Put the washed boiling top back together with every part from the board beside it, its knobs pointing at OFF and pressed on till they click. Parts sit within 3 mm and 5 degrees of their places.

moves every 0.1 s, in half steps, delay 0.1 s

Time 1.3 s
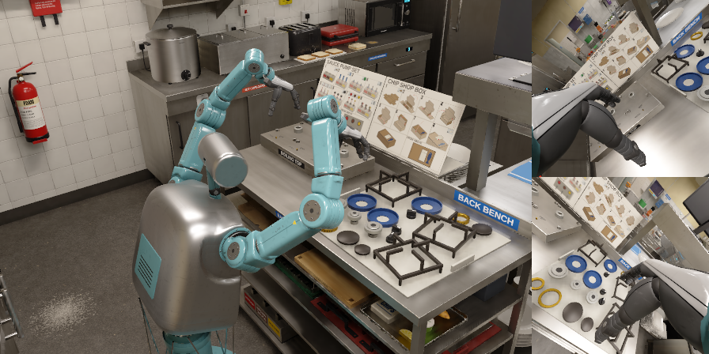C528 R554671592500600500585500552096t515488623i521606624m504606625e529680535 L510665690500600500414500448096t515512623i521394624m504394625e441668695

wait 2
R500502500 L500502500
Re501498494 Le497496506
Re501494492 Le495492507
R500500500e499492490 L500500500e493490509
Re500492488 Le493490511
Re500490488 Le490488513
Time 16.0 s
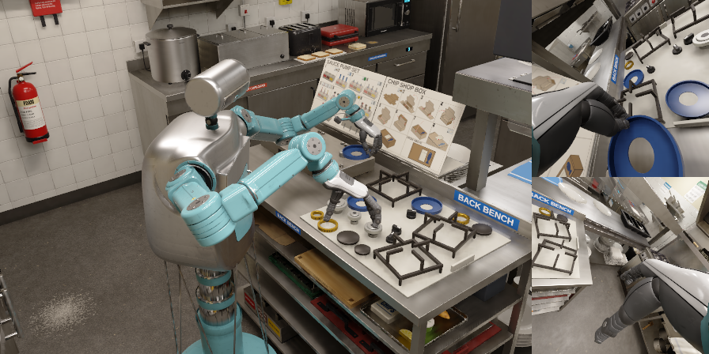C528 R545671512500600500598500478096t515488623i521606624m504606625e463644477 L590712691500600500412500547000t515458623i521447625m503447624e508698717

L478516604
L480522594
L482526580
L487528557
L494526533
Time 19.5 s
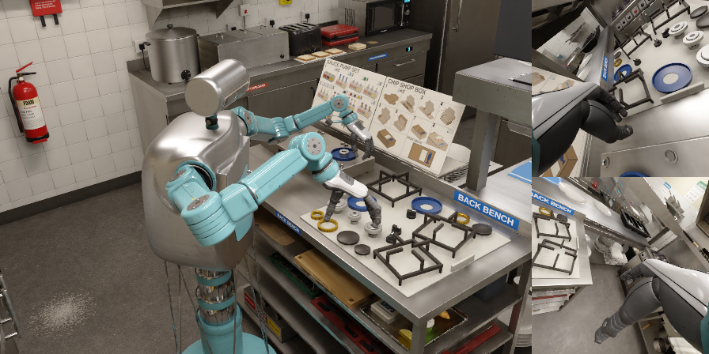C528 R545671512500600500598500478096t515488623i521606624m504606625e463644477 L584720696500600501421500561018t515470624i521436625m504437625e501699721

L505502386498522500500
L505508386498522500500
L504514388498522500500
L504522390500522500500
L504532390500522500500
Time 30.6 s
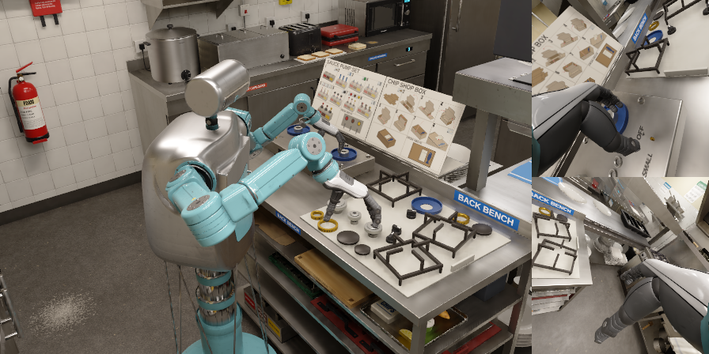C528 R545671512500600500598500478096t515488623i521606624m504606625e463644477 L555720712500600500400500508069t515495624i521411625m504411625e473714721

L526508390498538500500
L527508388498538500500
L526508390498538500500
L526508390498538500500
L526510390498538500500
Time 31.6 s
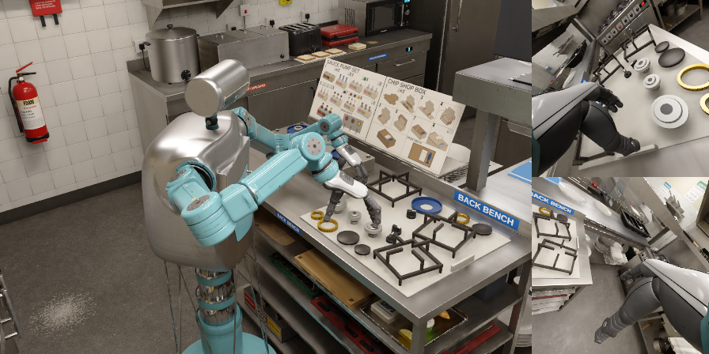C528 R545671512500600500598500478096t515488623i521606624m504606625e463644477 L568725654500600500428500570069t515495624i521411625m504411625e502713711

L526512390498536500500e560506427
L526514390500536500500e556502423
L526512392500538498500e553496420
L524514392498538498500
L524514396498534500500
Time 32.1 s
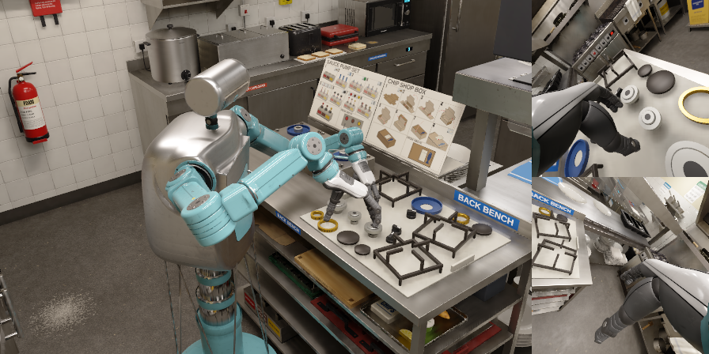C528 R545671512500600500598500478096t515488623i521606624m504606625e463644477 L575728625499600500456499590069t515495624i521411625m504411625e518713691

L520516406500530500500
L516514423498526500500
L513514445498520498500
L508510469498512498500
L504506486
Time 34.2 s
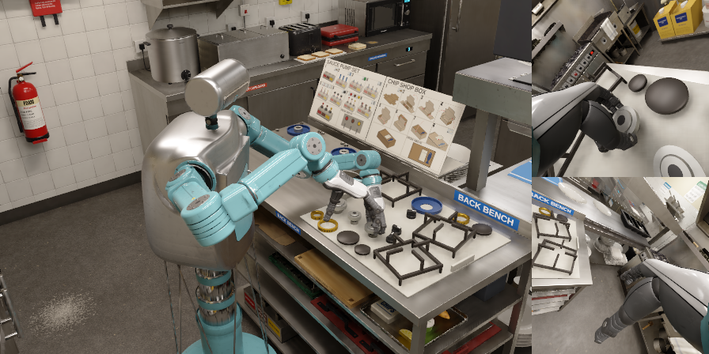C528 R545671512500600500598500478096t515488623i521606624m504606625e463644477 L579740604500600500480500598053t515485624i521418625m504417625e525712672

L500492500
L500474500i499517498
L499452508500496500500
L493434523500492500500
L488430547500484500500
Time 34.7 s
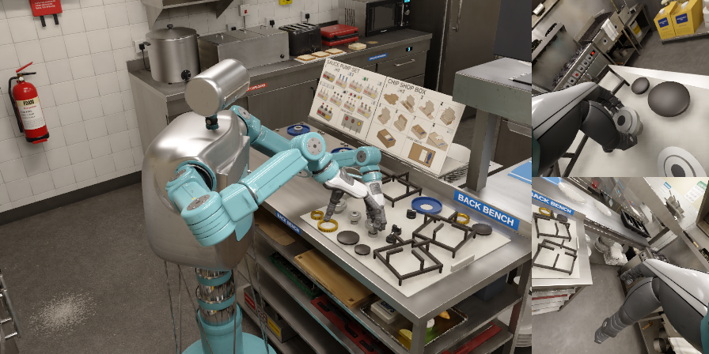C528 R545671512500600500598500478096t515488623i521606624m504606625e463644477 L579735605500600500479500598053t515486624i521419625m504418625e526711672

L481438572500476502500
L476452592500470502500
L473462599500466500500
L473468601500466500500
L472474603500466502500
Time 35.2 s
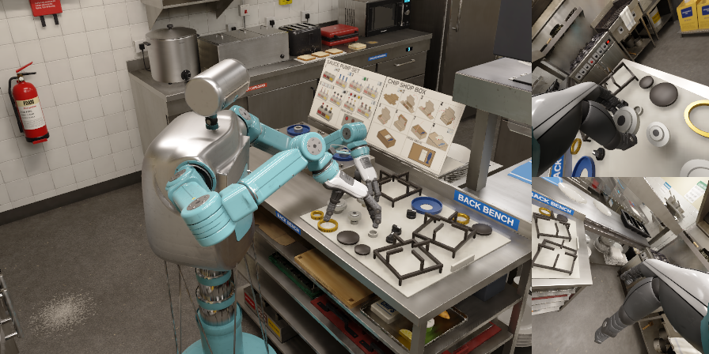C528 R545671512500600500598500478096t515488623i521606624m504606625e463644477 L574720624501600500457500590053t515486624i521419625m504418625e522710688

L472478603500466502500e453500570
L472480605502464500500e449498568
L472482605502464500500
L472486605500464502500
L472488605500464502500
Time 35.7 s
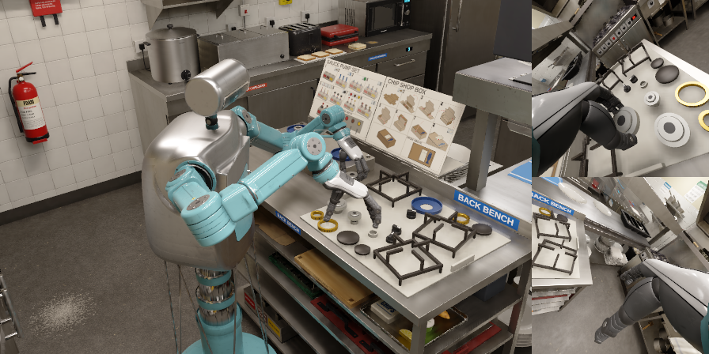C528 R545671512500600500598500478096t515488623i521606624m504606625e463644477 L567714652501600500431501572053t515486624i521419625m504418625e509709708

L472488605502466500500e435492550
L472488605502466500500e437500538
L472490605502464502500
L474492606502464502500
L474494608502464500500
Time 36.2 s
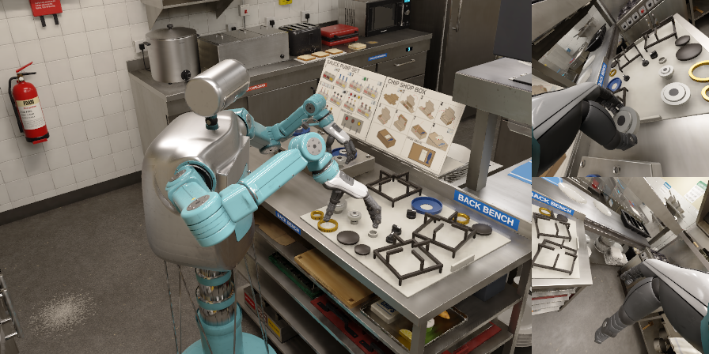C528 R545671512500600500598500478096t515488623i521606624m504606625e463644477 L559711679500600500411500546053t515486624i521419625m504418625e491708720

L472496607500464500500e439502516
L472496607500464500500e444500515
L472496607502464500500e453502508
L472498607502464502500e452494512
L472498607500464502500e456492510
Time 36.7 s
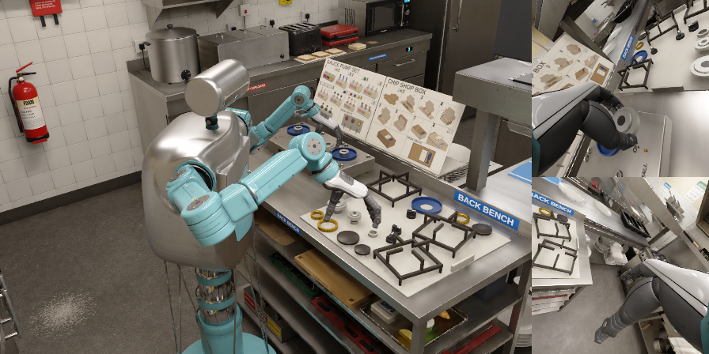C528 R545671512500600500598500478096t515488623i521606624m504606625e463644477 L552709708501600500401501515053t515486624i521419625m504418625e477710724

L472498607500464500500
L472500607502464500500
L472502607502462502500
L472504607502462502500
L472504607502464500500
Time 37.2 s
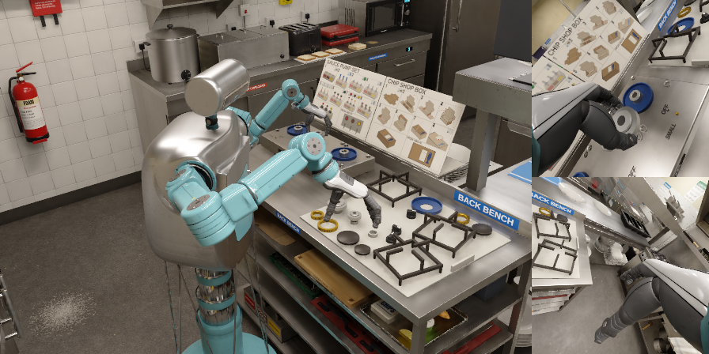C528 R545671512500600500598500478096t515488623i521606624m504606625e463644477 L544709736500600500402500482052t515486624i521419625m504418625e469709725

L472504607502464500500
L472506607500464500500
L472506607500464500500
L472508607502464500500
L472510607502464500500
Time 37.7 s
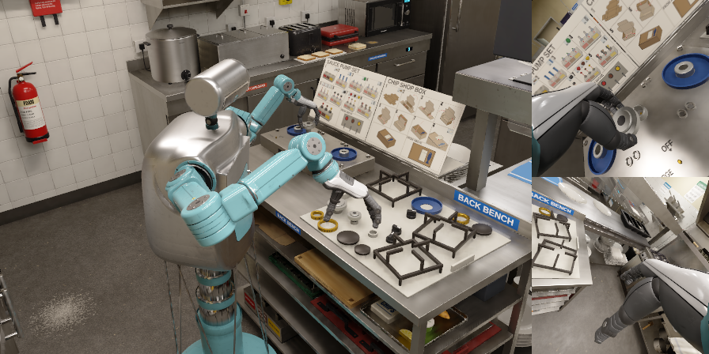C528 R545671512500600500598500478096t515488623i521606624m504606625e463644477 L537710764500600500413500451052t515486624i521419625m504418625e467707727

L474512606502464500500
L475516600502466502500
L476518592502468502500
L480522574502474500500
L487524551502482500500
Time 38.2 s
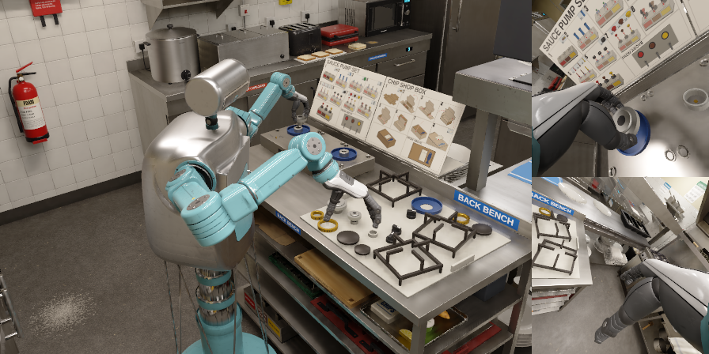C528 R545671512500600500598500478096t515488623i521606624m504606625e463644477 L530713791500600500432500427052t515486624i521419625m504418625e470701730

L494520528502490500500
L499510510
hold
hold
L502506498
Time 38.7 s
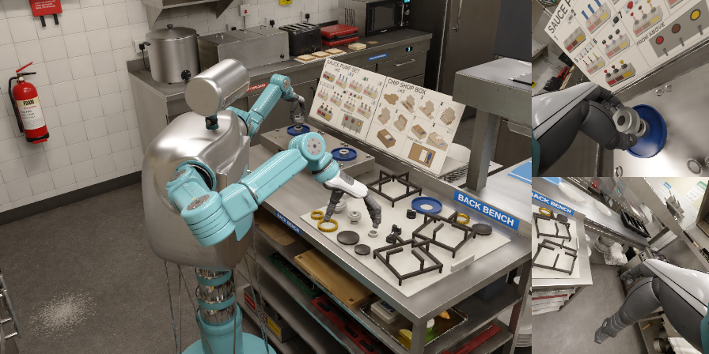C528 R545671512500600500598500478096t515488623i521606624m504606625e463644477 L528716798500600501439500421052t515486624i521419625m504418625e471700731

L504512497
L502520496
L502524498
L500526500
L500524500e492506497
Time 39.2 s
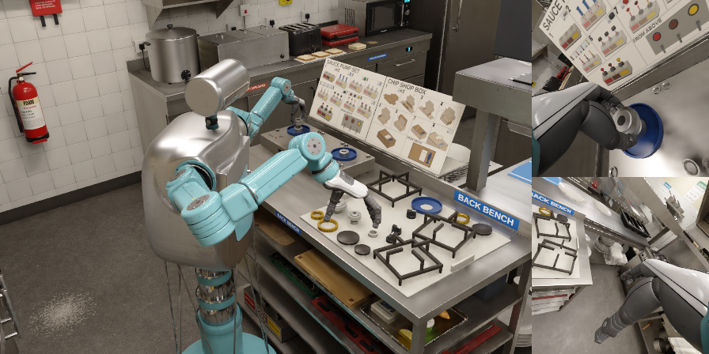C528 R545671512500600500598500478096t515488623i521606624m504606625e463644477 L529721797500600501439500421052t515486624i521419625m504418625e470702729

L500516500
L500510500t502481497i499512498m501506499
Lt501494500i500504500m500502500
Lt500501500i500499500m500499500
Lt500501500i500499500m500499500
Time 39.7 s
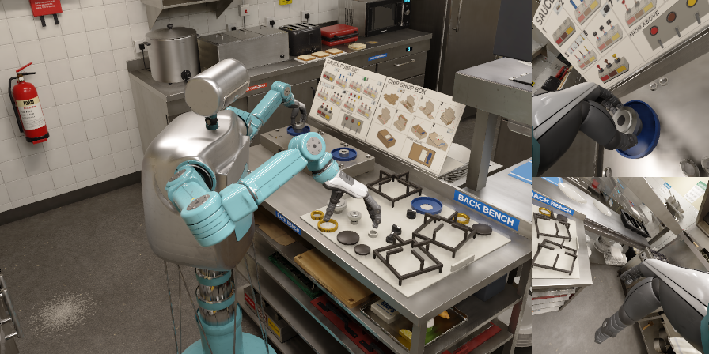C528 R545671512500600500598500478096t515488623i521606624m504606625e463644477 L529724797500600501439500421057t515488625i521416625m504416625e469703729

Lt500501500i500498500m500498500
L498500500t500502500i500498500m500498500
Lt500507500i500495500m500495500
Li500495500m500495500
Lt500504500i500498500m500498500
L502496500
L502482500
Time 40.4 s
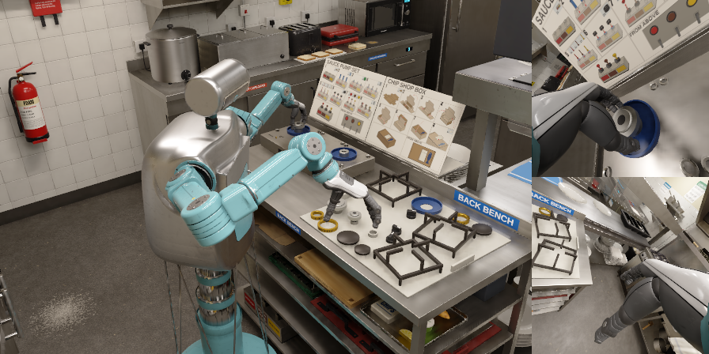C528 R545671512500600500598500478096t515488623i521606624m504606625e463644477 L528724797500600501439500421068t515494625i522412625m504412625e469703729

L501464496500502500500t500498500i500502500m500503500
L506456469500510500500t500496500i500505500m500505500
L514460437498522500500m500504500
L520474412498532500500t501497500i500502500m500501500
L524484396498536500500t501489500i499506500m500503500
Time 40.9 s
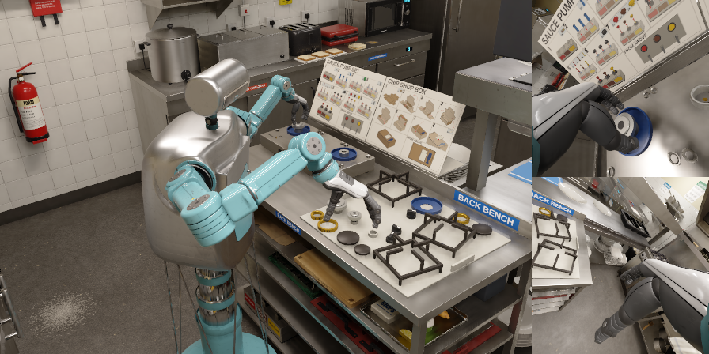C528 R545671512500600500598500478096t515488623i521606624m504606625e463644477 L530715789500600501431500428060t515491625i521416625m504416625e469702729

L525494388498538500500t500499500i500502500m500501500
L527498387498540500500i500499500
L527500387498540502500m500499500e490520487
L525502386498540502500e491516489
L525506386498540500500
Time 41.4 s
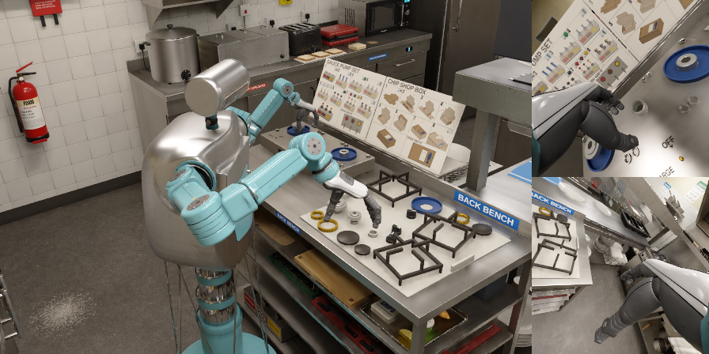C528 R545671512500600500598500478096t515488623i521606624m504606625e463644477 L537713760500600501410500456057t515489625i521417625m504417625e466709725

L527506387498540500500
L527506387498540500500
L525506386498540500500
L525508386498540500500
L527508387498540502500
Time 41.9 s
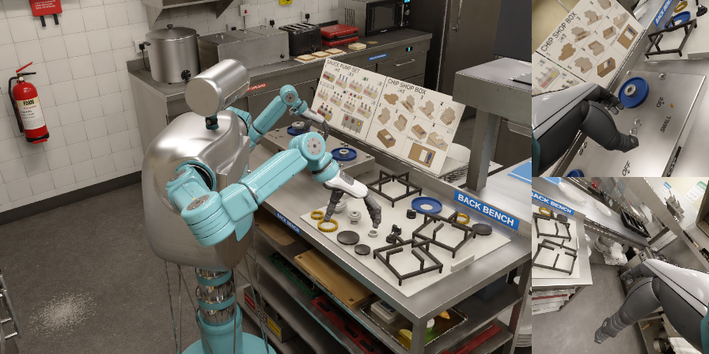C528 R545671512500600500598500478096t515488623i521606624m504606625e463644477 L543715730500600501400500490058t515490625i521417625m504417625e466713722

L527510387498540502500
L527510387498540500500
L525510386496540499500
L525510388496540499500
L527512388498540500500
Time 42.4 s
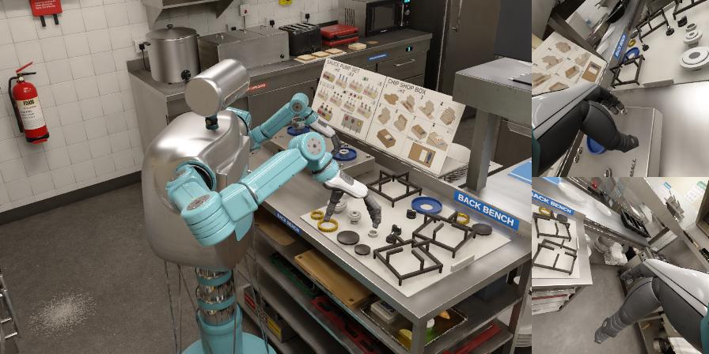C528 R545671512500600500598500478096t515488623i521606624m504606625e463644477 L550717701499600500403499526058t515490625i521417625m504417625e472713722

L527512387498540500500
L527512387498538500500
L527514388498538500500
L527516388498540500500e569496479
L527516388498540500500e573508463
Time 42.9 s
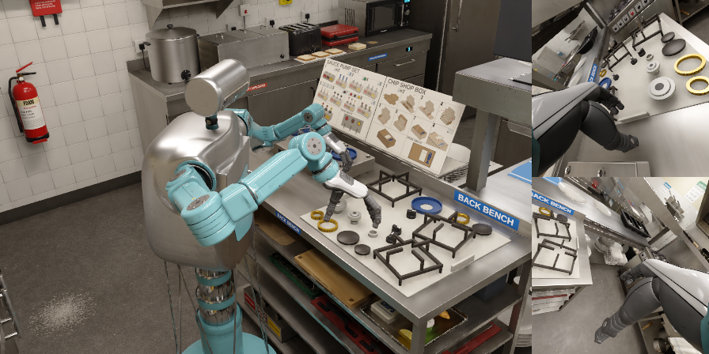C528 R545671512500600500598500478096t515488623i521606624m504606625e463644477 L557721672499600501419498558058t515490625i521417625m504417625e486708722

L527516387498538498500e575516449
L525518386498538498500e572520439
L527522388498540500500e570520428
L526524390498538500500e562518423
L523524398498534500500e552516426
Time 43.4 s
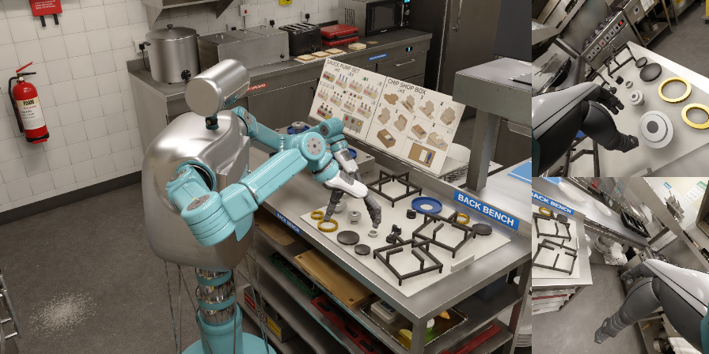C528 R545671512500600500598500478096t515488623i521606624m504606625e463644477 L563726642499600501444499583058t515490625i521417625m504417625e506712708

L520526412498530500500
L514526437498522500500
L509524461498514498500
L504516482
L501506494500502500500
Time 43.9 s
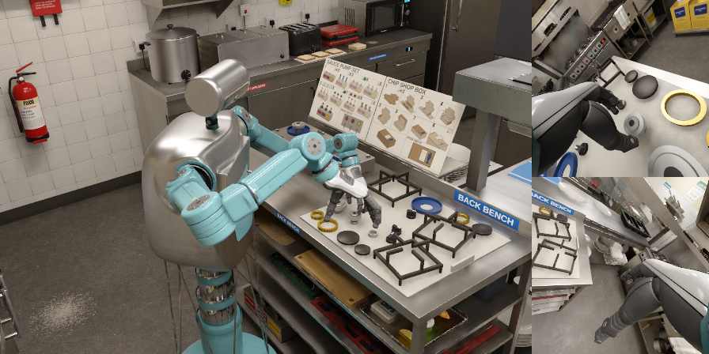C528 R545671512500600500598500478096t515488623i521606624m504606625e463644477 L567732625500600500463500593058t515490625i521417625m504417625e515714693

hold
hold
hold
L496510499
L494522499498500498500
L496528499
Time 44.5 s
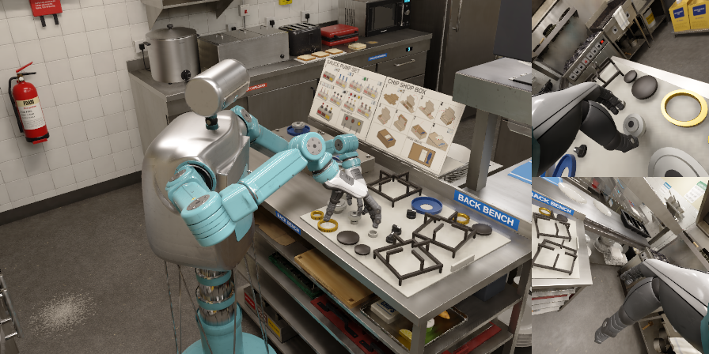C528 R545671512500600500598500478096t515488623i521606624m504606625e463644477 L567734624499600500463500593058t515490625i521417625m504417625e514716693

L500528500t500497500i500503500m500503500
L500522500t500492500i500508500m500509500
L500516500t500488500i500512500m500512500
L500508500t500489500i500511500m500510500
Lt500495499i500503499m500501499
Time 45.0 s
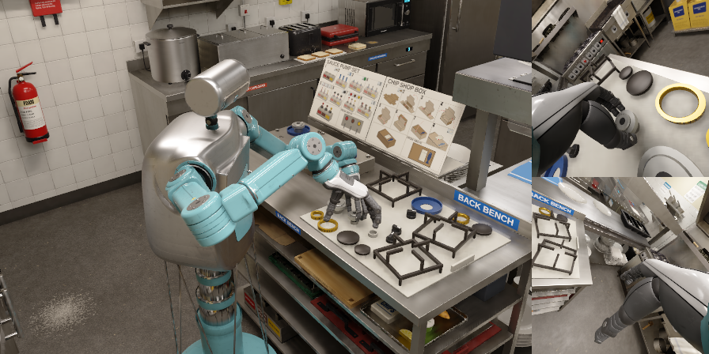C528 R545671512500600500598500478096t515488623i521606624m504606625e463644477 L567740624500600500463500593044t515483625i521424626m504425625e512717694

Lt501486497i499508498m500502498
Lt502477495i499513497m500505498
Lt502477495
Lt502476494i499516496m500509498
hold
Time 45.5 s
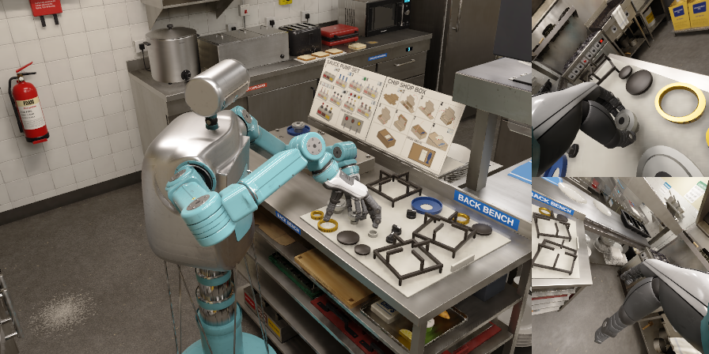C528 R545671512500600500598500478096t515488623i521606624m504606625e463644477 L567740624500600500463500593040t515481624i521425625m504426625e512717694

L500492500
L500474500i500516497m501508498
L501452508500498500500
L501436522500496500500
L502432545500492500500
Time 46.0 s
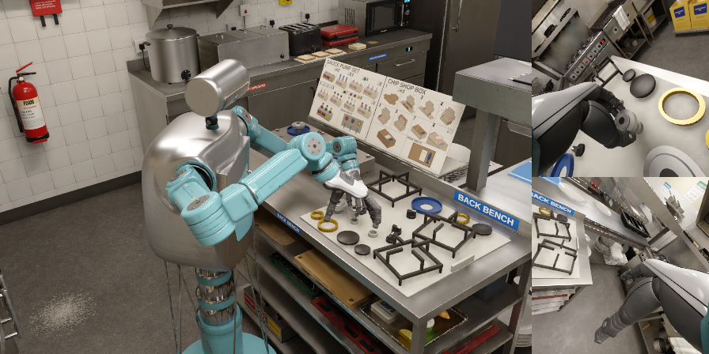C528 R545671512500600500598500478096t515488623i521606624m504606625e463644477 L567733625500600500462500592040t515481624i522425625m504426625e514716694

L503436569500486500500
L505446589500482500500
L505458600500482500500
L505466603500480502500e468478556
L505472603500480502500
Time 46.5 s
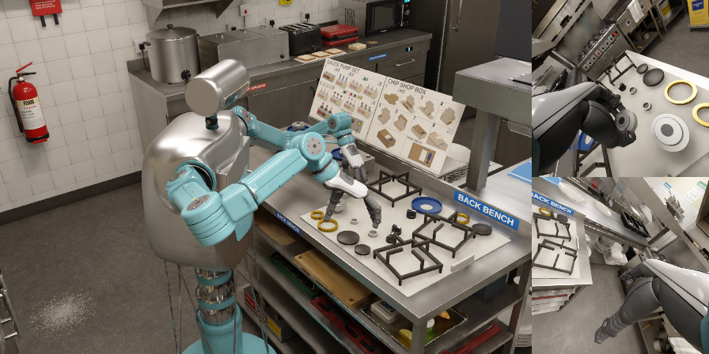C528 R545671512500600500598500478096t515488623i521606624m504606625e463644477 L568719646501600499450501586040t515481624i522425625m504426625e512708706

L504476605502480500500
L506480606502480500500
L506484606500480500500
L504486607500478500500
L504488607502478500500e462486529
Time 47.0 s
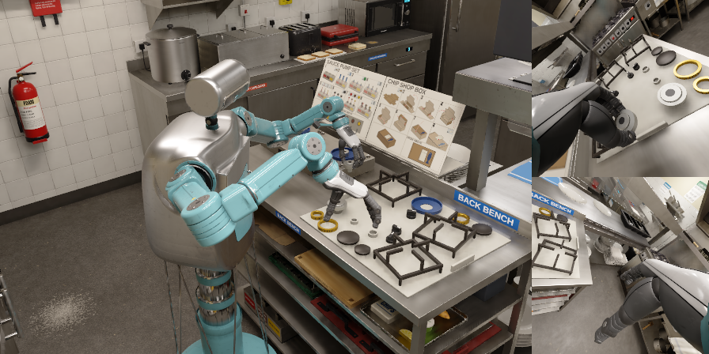C528 R545671512500600500598500478096t515488623i521606624m504606625e463644477 L569713674500600499434501575040t515481624i522425625m504426625e501702720

L504490607502480500500
L506494608502480500500
L506496608502478500500
L506500608500478500500
L504504607500478500500
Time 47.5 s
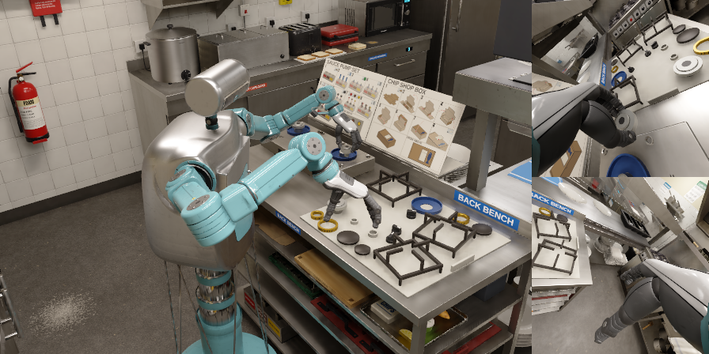C528 R545671512500600500598500478096t515488623i521606624m504606625e463644477 L571711703501600499421501561040t515481624i522425625m504426625e493699726

L505508601502480500500
L504514591502482500500
L503518571502486500500
L502524547502490500500
L501520522
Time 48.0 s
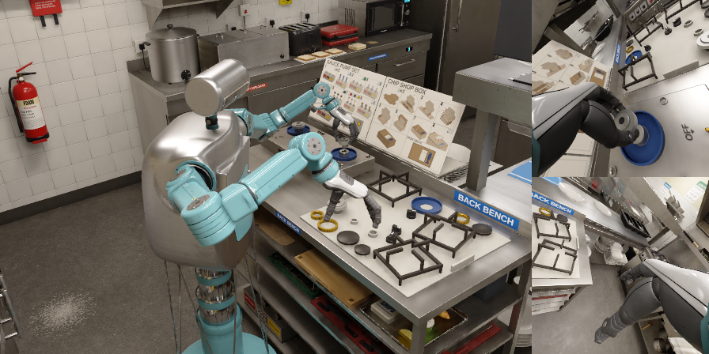C528 R545671512500600500598500478096t515488623i521606624m504606625e463644477 L571715727501600500412501548040t515481624i522425625m504426625e489697728

L501510508
hold
hold
L502502498
L502506498
L502516498
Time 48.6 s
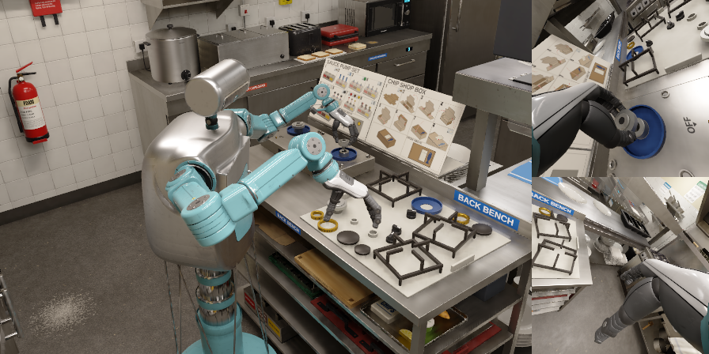C528 R545671512500600500598500478096t515488623i521606624m504606625e463644477 L572717728501600500412501547040t515481624i522425625m504426625e489698728

L500524498
L500526500
L500524500
L500518500
L500512500t500482497i499513498m501506499
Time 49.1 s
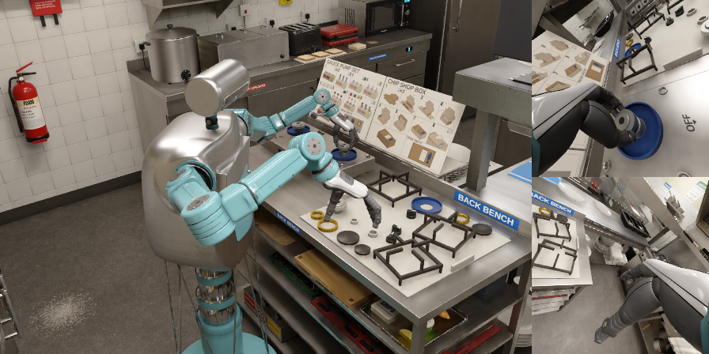C528 R545671512500600500598500478096t515488623i521606624m504606625e463644477 L572722728501600500412501547040t515481624i522425625m504426625e488701727

L500504500t500494499i500504499m500502499
Lt500501500i500499500m500499500
L500498500t500501500
Lt500501500i500498500m500498500
Lt500502500i500498500m500498500
Lt500505500i500494500m500495500
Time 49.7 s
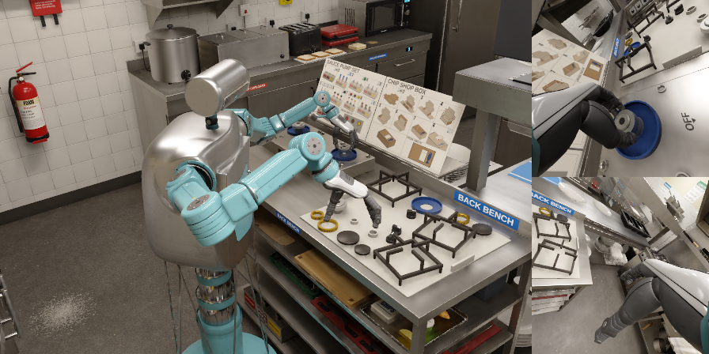C528 R545671512500600500598500478096t515488623i521606624m504606625e463644477 L572724728501600500412500547045t515484624i522423625m504424625e488701727

Lt500505500m500495500
Li499497500m500496500
Lt500501500
L500488500
L500474500t500502500i500498500m500498500
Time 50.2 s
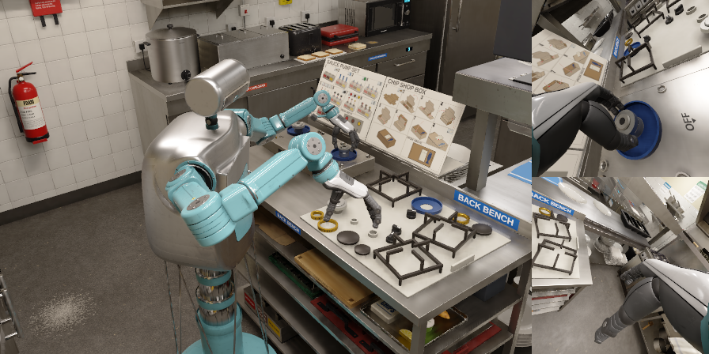C528 R545671512500600500598500478096t515488623i521606624m504606625e463644477 L572723728501600500412501547055t515488624i521418625m504419625e488701727

L500456500t500507500i500493500m500492500
L500448500500500502500i500493500
L500452500
L500466500
L500482500
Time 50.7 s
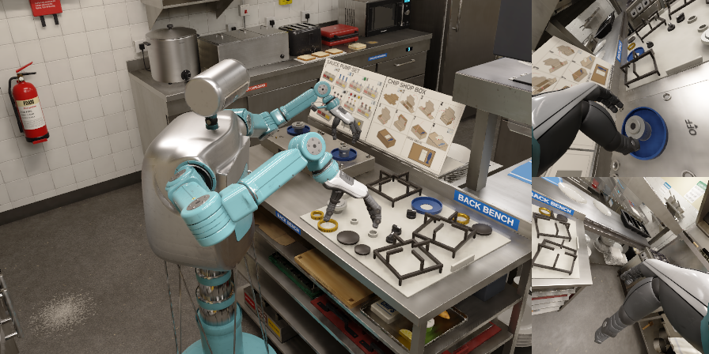C528 R545671512500600500598500478096t515488623i521606624m504606625e463644477 L572712728500600500412500547069t515495625i521411626m504411625e490695729

hold
hold
L500500500
hold
B502498496
B509492484
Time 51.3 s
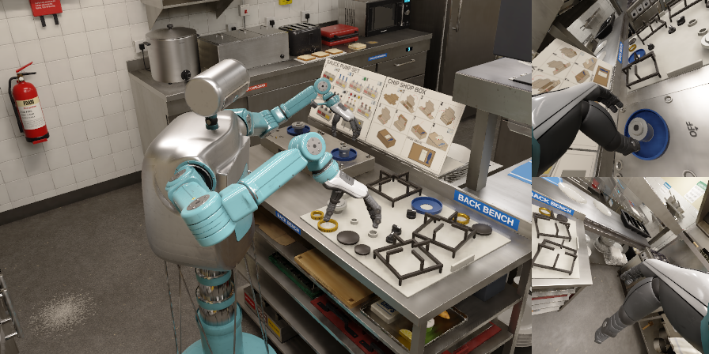C528 R545671512500600500598500478096t515488623i521606624m504606625e463644477 L572711728500600500412500547069t515495625i521411626m504411625e490694729

B518484466
B526477450
B531472442
B532472441
B528475448
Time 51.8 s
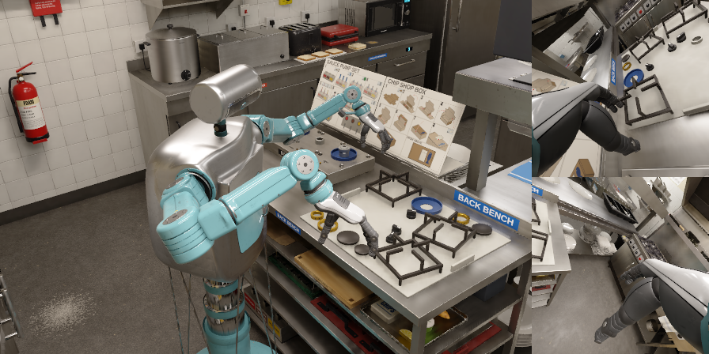C528 R537672482500600500593500463096t515488623i521606624m504606625e453644463 L599711691500600500421500561069t515495625i521411626m504411625e515694709

B520482461
B510491480
hold
hold
hold
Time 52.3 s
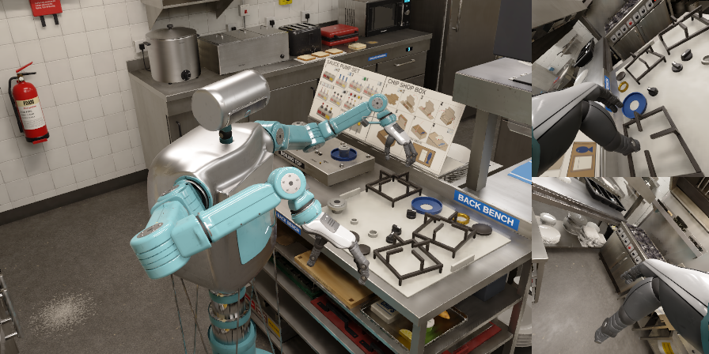C528 R530671466500600500589500454096t515488623i521606624m504606625e442644452 L612711667500600500427500568069t515495625i521411626m504411625e534694689

hold
hold
hold
L502502500
L511506489500494500500
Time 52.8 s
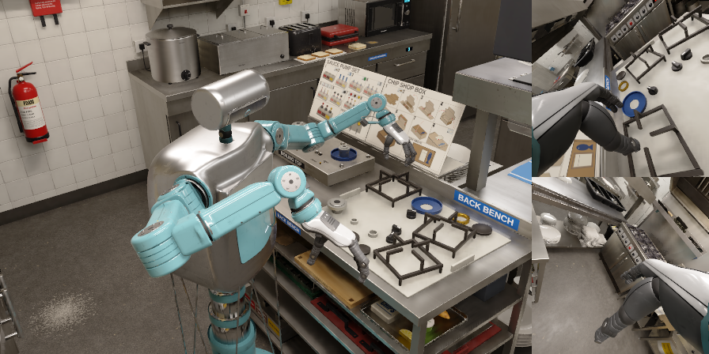C528 R530671466500600500589500454096t515488623i521606624m504606625e442644453 L612711668500600500427500568069t515495625i521411626m504411625e533694690

L523510475500488500500
L540518459500482500500
L553526448500476500500
L563534438500470500500
L570538430500466498500
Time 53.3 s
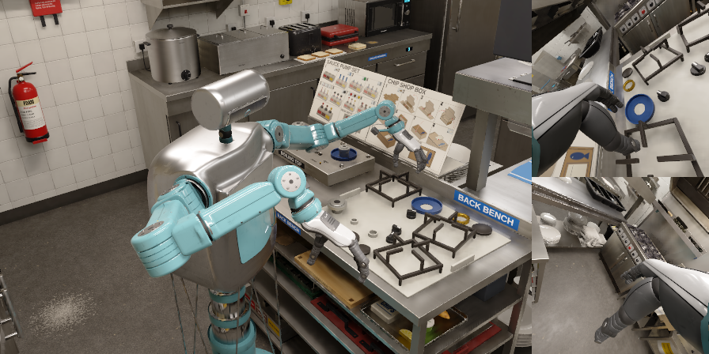C528 R530671466500600500589500454096t515488623i521606624m504606625e442644453 L623716656499600500416499554069t515495625i521411626m504411625e540694685

L574538429498464498500
L574538427498464498500
L574540427500464498500
L572540427500466498500
L572540427500466498500
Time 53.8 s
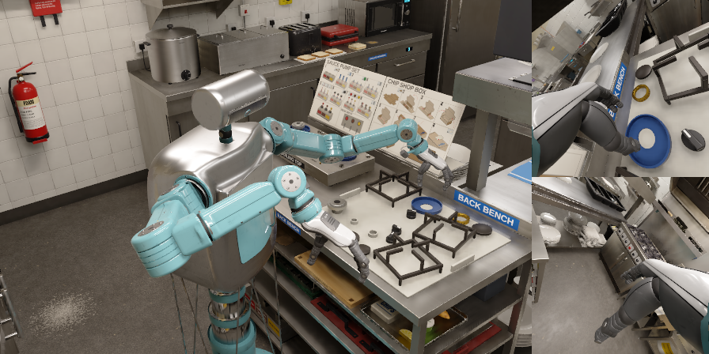C528 R530671466500600500589500454096t515488623i521606624m504606625e442644453 L642727638499600500403499524069t515495625i521411626m504411625e553698665

L570542428500466498500
L565542434500468498500
L556540443500474498500
L538532458500482498500
L524526473500488500500
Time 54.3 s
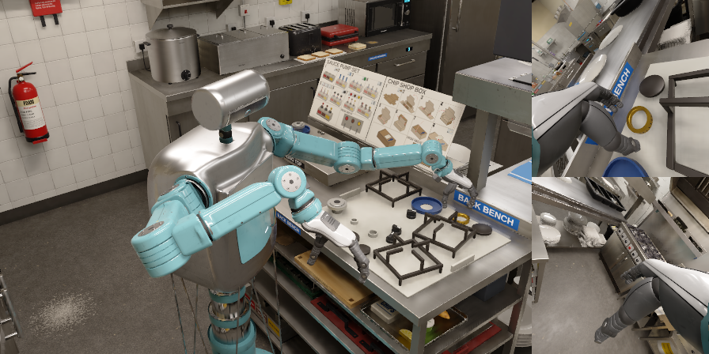C528 R530671466500600500589500454096t515488623i521606624m504606625e442644453 L657736623500600499400500501069t515495625i521411626m504411625e562695644

L512516487
hold
L500502500502500498500
hold
hold
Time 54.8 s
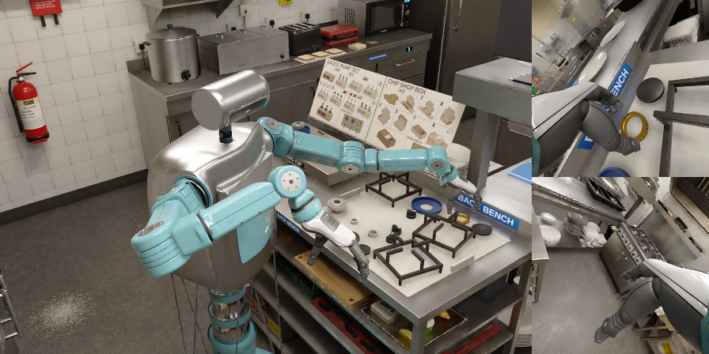C528 R530671466500600500589500454096t515488623i521606624m504606625e442644453 L659739621500600500400500497069t515495625i521411626m504411625e564692637

L500512500
L500522500
L498528500
L500528500t500497500i500502500m500503500
L500522498t500492500i500508500m500508500
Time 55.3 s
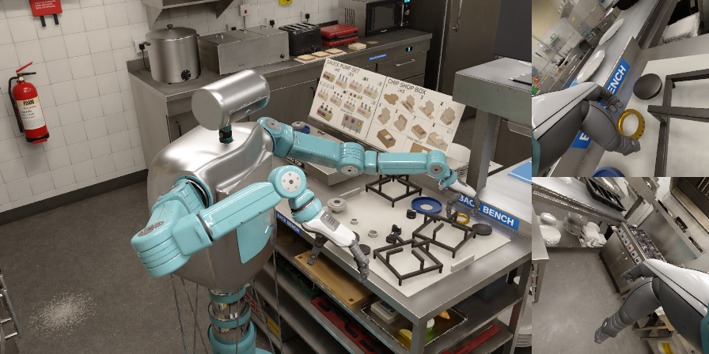C528 R530671466500600500589500454096t515488623i521606624m504606625e442644453 L659743621500600500400500497069t515495625i521411626m504411625e564693637

L500514498t500488500i500512500m500512500
Lt500490500i500511500m500511500
Lt500497500i500500499m500499500
Lt501488499i500505499m500500499
Lt502478497i499510499m500503499
Lt502478497i499513499m500505499
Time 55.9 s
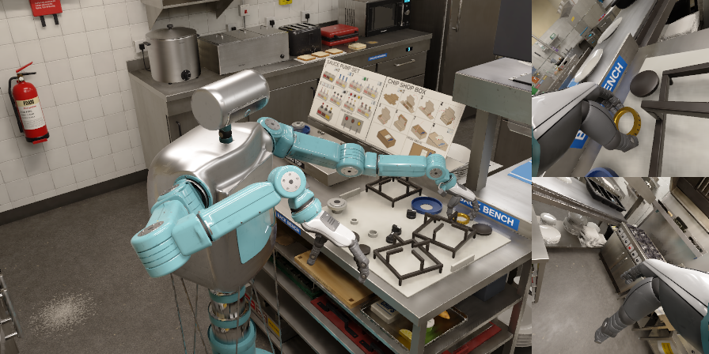C528 R530671466500600500589500454096t515488623i521606624m504606625e442644453 L659746621500600500400500497054t515487625i521418625m504418625e564693636

Lt502476496i499517498m501510499
Li500518497m501511498
hold
L500498502t501476495i499517498
L498484504498498500500
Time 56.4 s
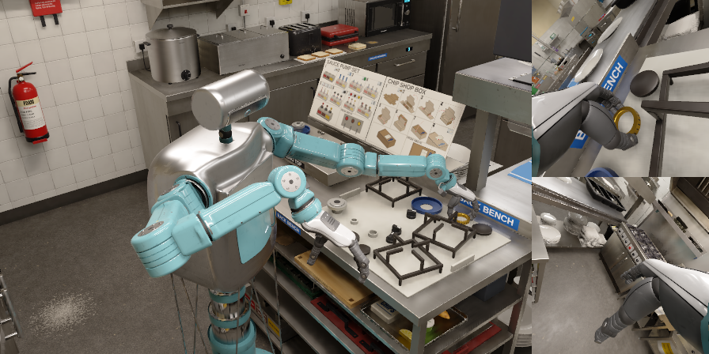C528 R530671466500600500589500454096t515488623i521606624m504606625e442644453 L659746621500600500400500497052t515486625i522419625m504419625e564693636

L493466509
L480448528500494500500
L466442548500488500500
L453444567500482500500
L444450577500480500500
